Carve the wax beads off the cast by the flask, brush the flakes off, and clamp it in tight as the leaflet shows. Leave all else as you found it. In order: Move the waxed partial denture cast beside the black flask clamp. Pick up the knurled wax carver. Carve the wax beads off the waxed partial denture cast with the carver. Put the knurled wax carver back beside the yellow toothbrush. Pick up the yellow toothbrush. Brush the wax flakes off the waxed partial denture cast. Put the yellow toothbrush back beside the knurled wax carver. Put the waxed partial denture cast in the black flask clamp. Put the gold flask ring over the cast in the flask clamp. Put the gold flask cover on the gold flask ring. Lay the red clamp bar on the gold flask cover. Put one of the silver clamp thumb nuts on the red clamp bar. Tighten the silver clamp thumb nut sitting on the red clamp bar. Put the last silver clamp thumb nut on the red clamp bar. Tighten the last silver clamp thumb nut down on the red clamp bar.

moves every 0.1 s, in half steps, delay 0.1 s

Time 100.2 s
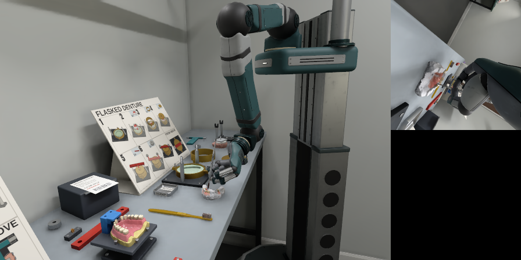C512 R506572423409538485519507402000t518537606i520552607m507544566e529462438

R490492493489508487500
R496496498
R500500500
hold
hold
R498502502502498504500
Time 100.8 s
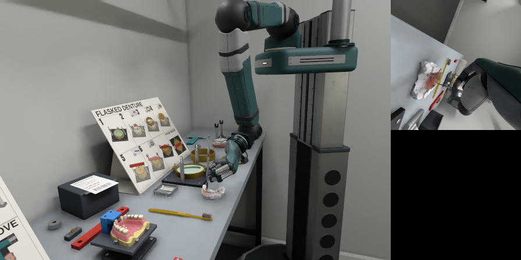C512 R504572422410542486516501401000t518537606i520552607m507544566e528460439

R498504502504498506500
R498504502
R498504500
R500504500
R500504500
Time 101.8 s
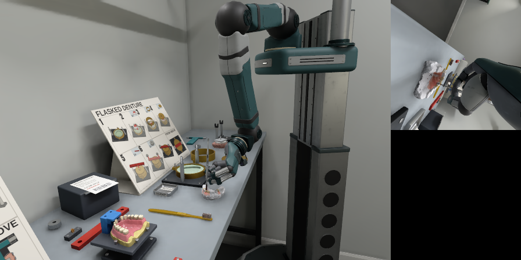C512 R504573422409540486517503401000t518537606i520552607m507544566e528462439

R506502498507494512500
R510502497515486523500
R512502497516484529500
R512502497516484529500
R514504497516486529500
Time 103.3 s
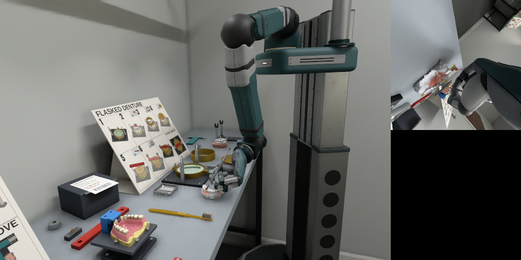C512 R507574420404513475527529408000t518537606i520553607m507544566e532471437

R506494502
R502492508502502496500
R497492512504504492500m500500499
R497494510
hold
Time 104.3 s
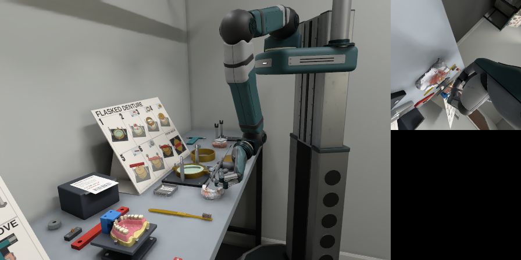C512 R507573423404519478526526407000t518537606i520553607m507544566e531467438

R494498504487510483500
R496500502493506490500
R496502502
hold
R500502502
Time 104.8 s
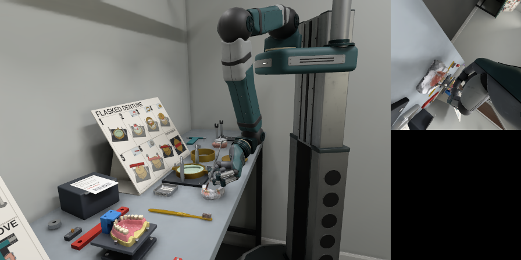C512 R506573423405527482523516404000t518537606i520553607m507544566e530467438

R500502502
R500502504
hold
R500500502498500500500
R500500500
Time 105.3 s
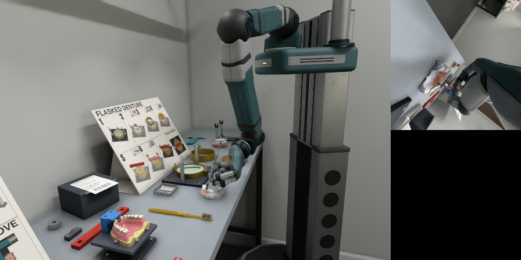C512 R506574424405527482523516404000t518537606i520553607m507544566e529467439

R498502498500500500500
hold
R500502498
hold
hold
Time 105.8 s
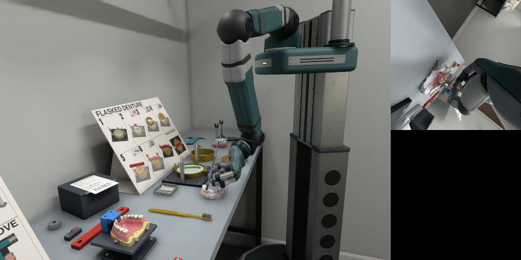C512 R506574424405527482523516404000t518537606i520553607m507544566e530468439

R504498500
R508494500500498500500
R506492494496498502500
R501490488492500502500
R498494492494500502500
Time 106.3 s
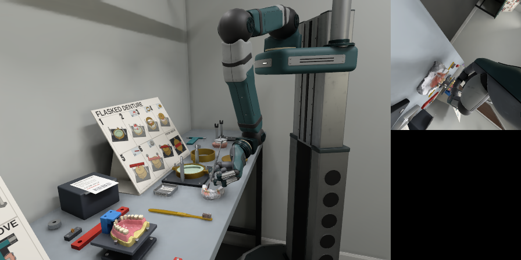C512 R507573423405526481523514404000t518537606i520553607m507544566e530467438

hold
hold
hold
Rt500504498i500495497m500500499
Ri501495497m500500498
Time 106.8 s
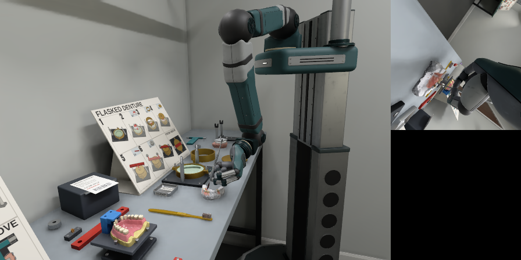C512 R507573422405525480523513404000t518537606i519553607m507544566e530468438

Rt500505498
hold
Rm500501499
Ri500494496
hold
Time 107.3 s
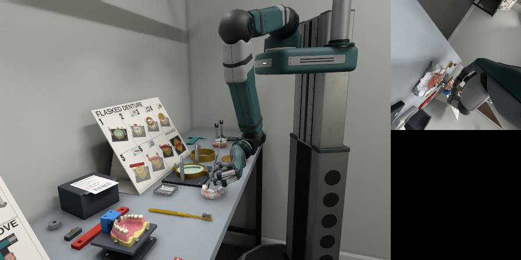C512 R507573422405525480523513404000t518538606i520553608m507545563e530468438

R498500496504498506500
R496502494507496510500t501504498i501495497
R496504496508496508500
R498504498
R498504500
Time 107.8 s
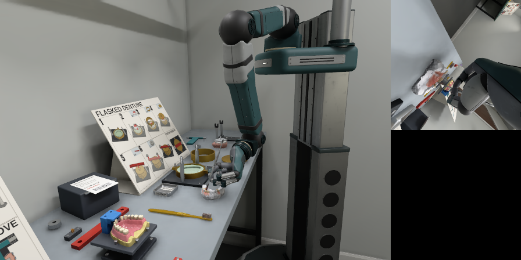C512 R506573421404521479525518405000t518537606i519552608m507545563e531469438

hold
R500504502
hold
R498504500
R498504500
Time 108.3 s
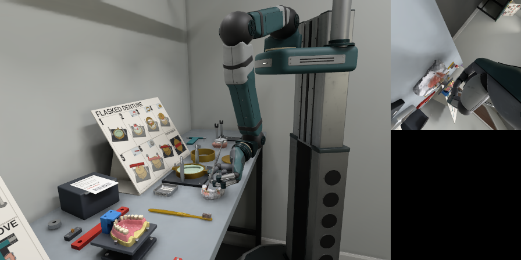C512 R506574421404521479525518405000t518538606i519552607m507545563e531469438

R504500502
R508496502
R504492500
R500492500
R498494500
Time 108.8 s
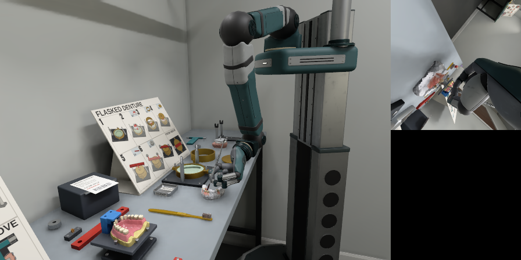C512 R507573421405521479525518405000t519538606i519552607m507545563e531468438

hold
hold
hold
R500482496497502490500t500506497i501493495
R500466492493506478500t500507497i502492495
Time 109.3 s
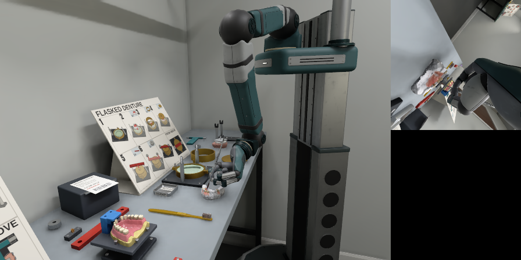C512 R506571421405523479525517405000t518538606i519552607m507545563e531466437

R499472486490512463500t500508497
R499488482487516451500i502491494
R497494478485520447500
R497496478487522447500
R497500480487524447500
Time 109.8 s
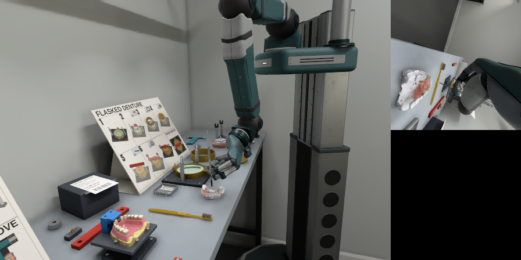C512 R507569416420559488513497401000t518538607i519552608m507545563e531449437

R497502480487528449500
R495506478489530451500
R495510478489532451500
R495514480491534451500
R493518480491536453500
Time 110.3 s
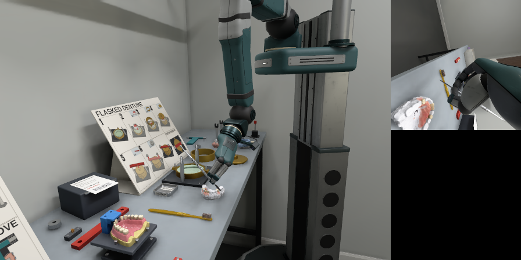C512 R507572411453588498480488403000t518538607i519552608m507545563e531440438

R493522480491536455500
R493524480492538457500
R493524480494538460500
R495524482494538462500
R497518488496530472500
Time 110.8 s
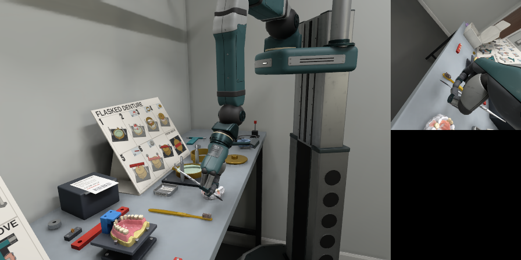C512 R506579406490599502445496417000t518538607i519552608m507545563e530440438

R496510492497520482500
R498504496
R500502500500502498500
hold
hold
R498514502
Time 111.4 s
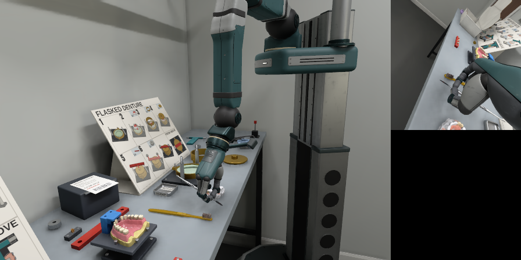C512 R506581405498600501437500422000t518538607i519552608m507545563e530441438

R498528502
R498530502
R498526502
R498522502500502500500
R498516502
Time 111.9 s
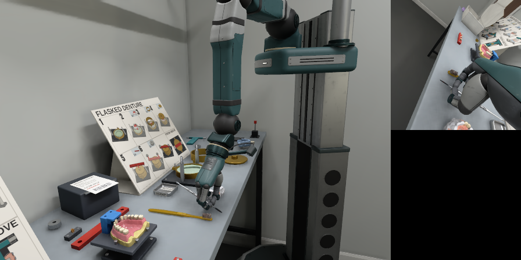C512 R506587405498600502437500422000t518538607i519552608m507545563e529448438

R500510502
R500504502
hold
hold
hold
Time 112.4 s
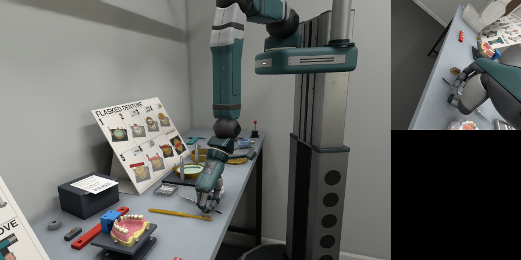C512 R506589406499600501437500423000t518538607i519552608m507545563e529449438

hold
R498500502
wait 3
Rt500503499i501495497
Rt501500500i500499500
Rt500498500i500502500
Rt500496500i499505500
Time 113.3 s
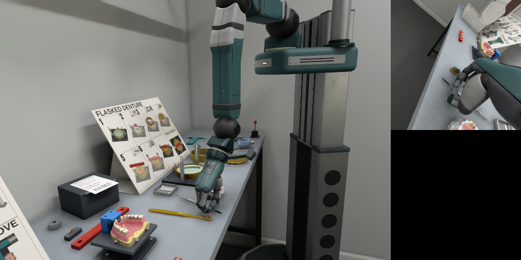C512 R505589406498600501437500423000t518537607i519553608m507545563e529449438

Rt500491500i499511499m500499503
Rt500494501m500498507
Rt499497500i499506500m500498507
R500500500i499501500m499500506
Rm499500504
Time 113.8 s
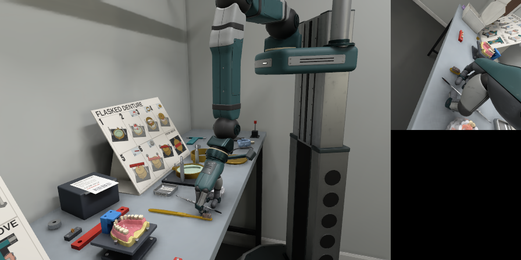C512 R505589406498600502437500423008t518530607i518563608m507543571e529449438

Rm500500503
Rm500500502
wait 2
R494498506500502500500
R487496511
R485500513500504500500
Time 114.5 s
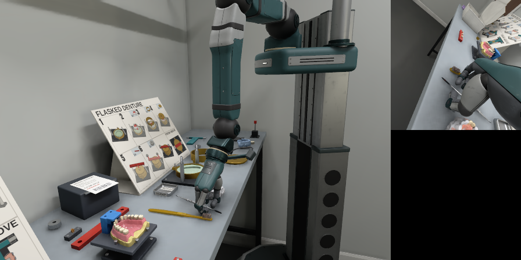C512 R504589406498600502436500423008t517531607i518563607m506543574e528449439

R487504511
hold
hold
R500500502500500500500t500501500
Ri500500501
Rt500505500i500496501
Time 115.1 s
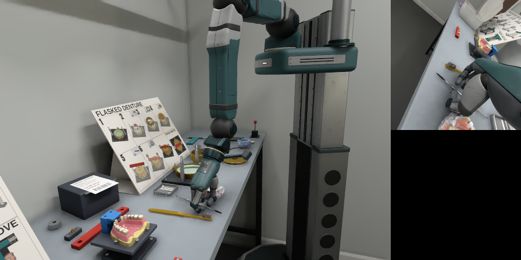C512 R503589408498600502435500424007t517531607i518563607m506543574e527449440

hold
Ri500495500
Ri501495500
Rt500501500i501495500
Rt500502500i500495500
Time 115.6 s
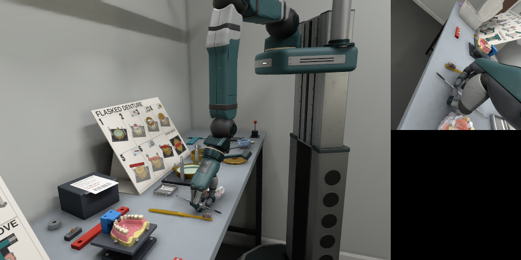C512 R502589408498600502435500424000t517536607i519556608m506543574e527449440

Rt500497500i500495500
Rt500499499i500499499
Rt501502498i501498498m500500498
Rt501505498i501497498m500500497
Rm500500497
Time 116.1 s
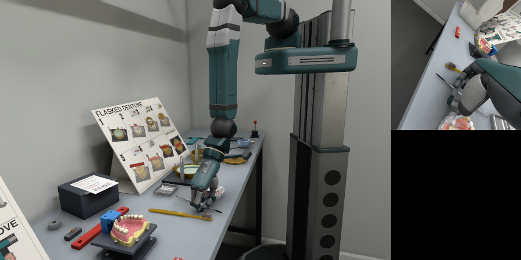C512 R503589408498600502435500424000t518536606i519553607m506543572e527449440

Rt500503499m500500497
Rm500500497
Rm500500497
Rm500500497
hold
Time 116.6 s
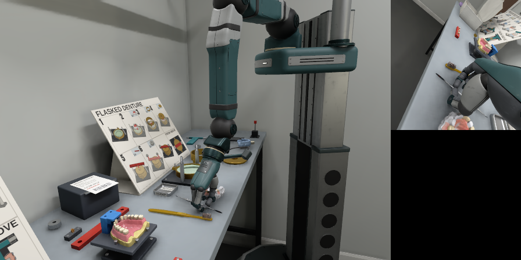C512 R503589408498600502435500424000t518536606i520553607m506543567e527449440

Rm500501498
hold
Rm500501500
Rt500504499i500496498m500500502
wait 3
R500472502500498502500
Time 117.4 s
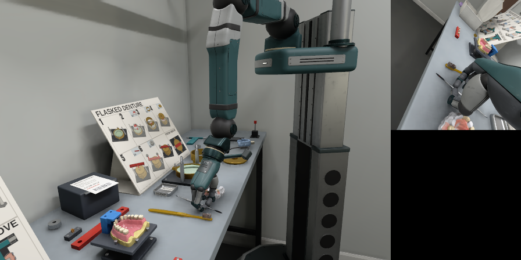C512 R503589408498600502435500424000t517536606i519553608m506544567e527449440

R500442502502494504500t501506498i501494497
R502434506505478518500
R507444512508460535500t501507497i502493496
R509462517511450545500t501508496i502492495m500500499
R509476517515448549500
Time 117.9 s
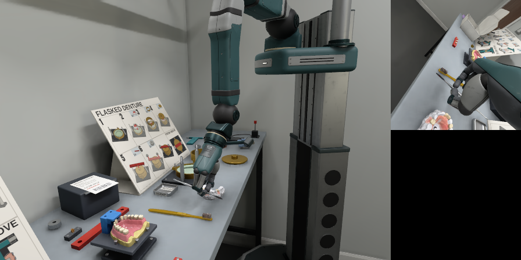C512 R503576410480598504452493412000t518537607i520553608m506544567e529437440

R509482519515450551500t501509495i500491494m500500498
R509484519515454553500
R509486519517456553500t502510494i500490493
R509488521519458555500
R507488520519460557500t502512493i501489493m500501499
